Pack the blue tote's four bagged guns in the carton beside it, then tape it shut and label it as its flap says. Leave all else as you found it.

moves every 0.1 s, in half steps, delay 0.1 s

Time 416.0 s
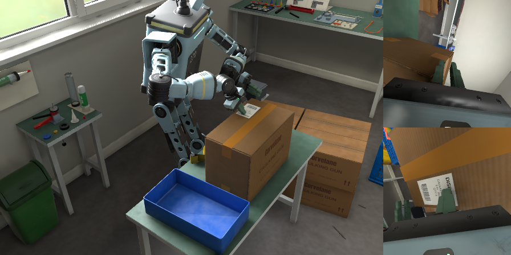C535 R555746636544588519446543427000e460685595 L580744675575533444527406480015e564733779

R532506543 L489544482504500506500
R543510556 L491526488502500504500
R545510556
R504502500500500500510 L504502500
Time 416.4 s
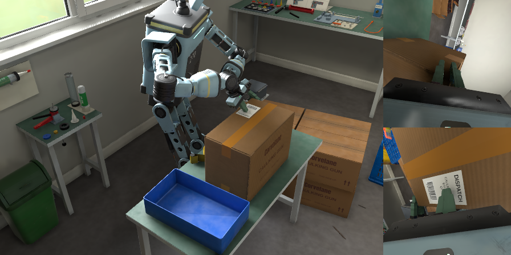C535 R559746642543588518446542427000e468685596 L578754673573540445532409476015e561735777

R487502477500500500505
hold
hold
hold
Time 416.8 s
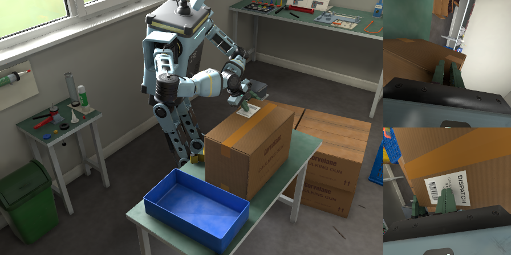C535 R559746642543588519446542427000e468685596 L578754673573541445533409476015e562735777

R508488508500502500500 L511486522
R515478519 L518468537500500500540
R526482533500502500500 L510448542500500500540
R534494542 L494436538500500500540
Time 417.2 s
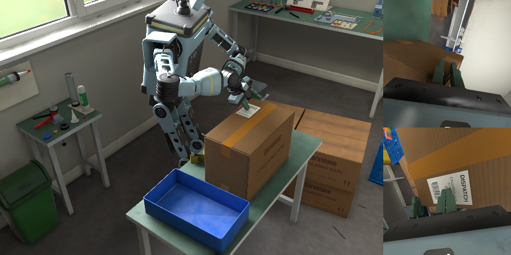C535 R561743644543588518445542428000e470684596 L580750677573540445532409476020e564734781

R536500546 L483426533500500500531
R534500542e555494514 L477420529e520472501
R521500527 L473418529e520468495
L475424527
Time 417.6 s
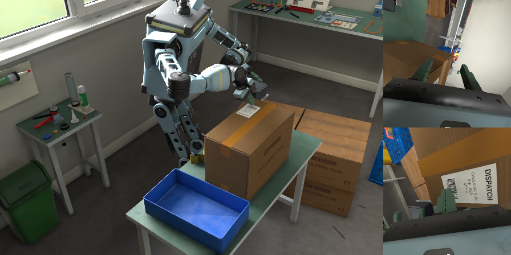C535 R568742653543588518445541428000e482684598 L577735685573541445533409476065e568729784

L485454517
hold
hold
hold
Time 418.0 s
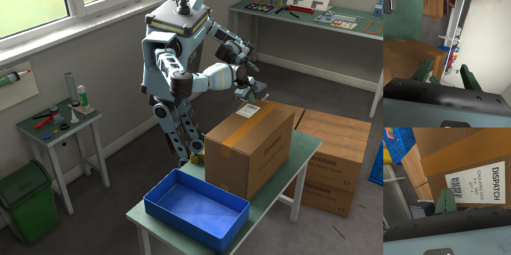C535 R569742654543588518445542428000e483684599 L574724689573541445533409476065e570725783

L500500500
hold
R500506500
R502518502
R502526502
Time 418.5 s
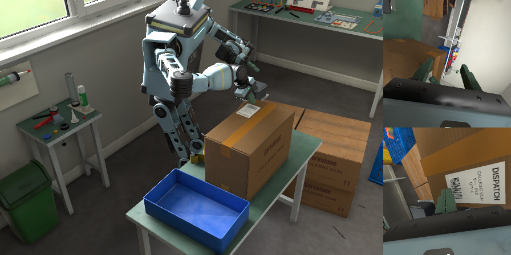C535 R569743654543588518445542428000e483684599 L574724689573540445532409476065e570725783

R502528502
R500522502
hold
R494518494
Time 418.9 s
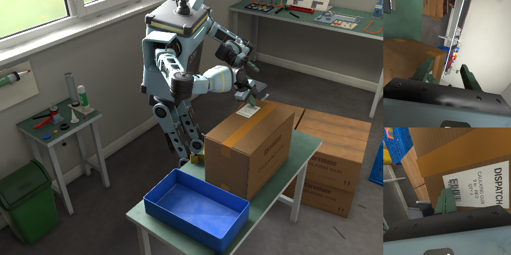C535 R569746654544588518445542428000e484685599 L574724689573540445532408476065e570725783

R485516481
R474516467
R464518454
R460520448
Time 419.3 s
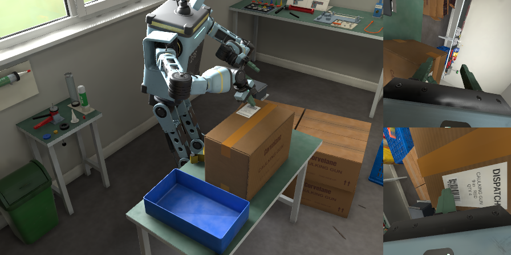C535 R568746653545587519446544428000e480686598 L575724689573541445533409476065e570725783

R462520448
R464518450496502506500
R464518450
R462498448
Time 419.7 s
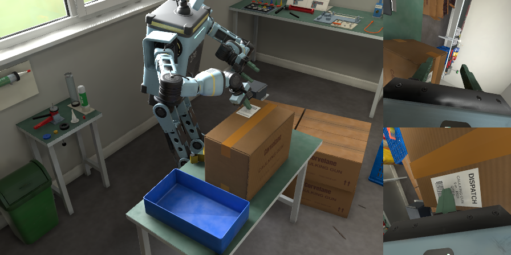C535 R562746646546587520446545429000e470686596 L574724689573541445533409476065e570725783

R459462446
R462430450496500502540
R460422450498500500540
R453434442498500502540
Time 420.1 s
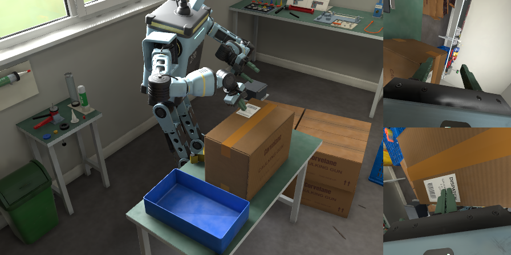C535 R554738635544588518445543428008e459684595 L574724688573540445532409476065e570725782

R451442434500500502540
R449452426500500500529
R448460422
R448470420
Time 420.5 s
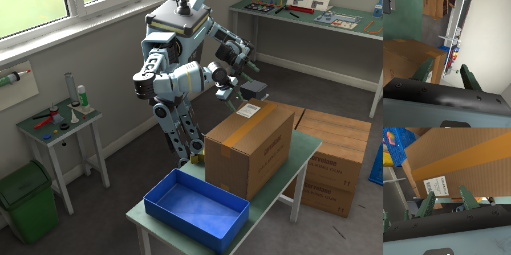C535 R544725621544588518445542428065e444682597 L574724689573540445532409476065e570725783

R448480416498500502500
R448486414
R448490412e461510512
R448492412498500500500e464512512
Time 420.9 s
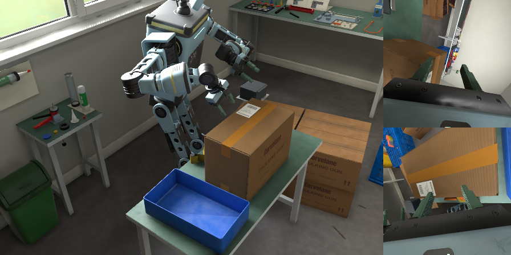C535 R533719603543588518445542428066e432683600 L574724689573540445532409476065e570725783

R448494412e476510509
R448492412498500500500
R448498412
R448492412498500500500
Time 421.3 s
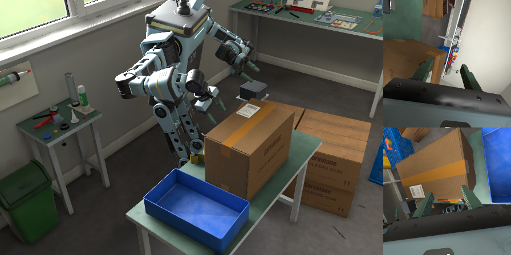C535 R521718584544588517445541427066e426685602 L574724689573540445532409476065e570725783

R448492412
R461496434
R483498469
hold
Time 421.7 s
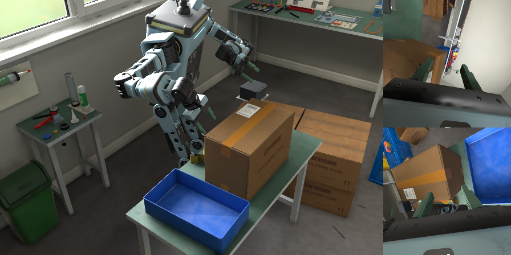C535 R510716566544588517445541427066e425684602 L574724689573540445532409476065e570725783

hold
hold
hold
hold
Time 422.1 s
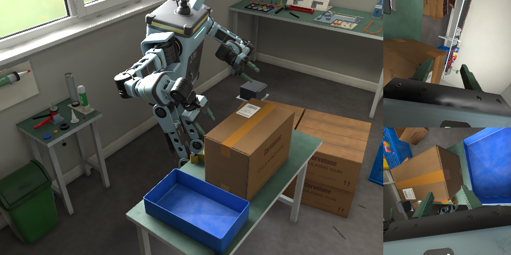C535 R510716566544588517445541427066e426684602 L574724689573540445532409476065e570725783

hold
R500500500
hold
hold
